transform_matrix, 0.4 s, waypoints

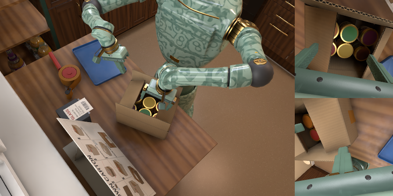R 475 -102 218, -7 41 -91, 17 -89 -42, 0. L 497 99 189, 3 -14 -99, 28 -95 15, 110. Base. Camera 966 305 1054, -46 -24 -86, -59 80 9
right matrix: 0.982 0.175 -0.073 0.475 0.189 -0.892 0.411 -0.102 0.007 -0.418 -0.909 0.218; gripper: 0.000
left matrix: 0.961 0.276 0.034 0.497 0.278 -0.950 -0.143 0.099 -0.008 0.147 -0.989 0.189; gripper: 0.110
base: 0.000 0.000 0.000

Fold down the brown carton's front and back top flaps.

right matrix: 0.964 -0.236 0.119 0.417 -0.264 -0.872 0.412 -0.084 0.006 -0.429 -0.903 0.217
left matrix: 0.960 0.279 0.030 0.508 0.280 -0.952 -0.121 0.080 -0.005 0.124 -0.992 0.192
base: 0.000 0.000 0.001
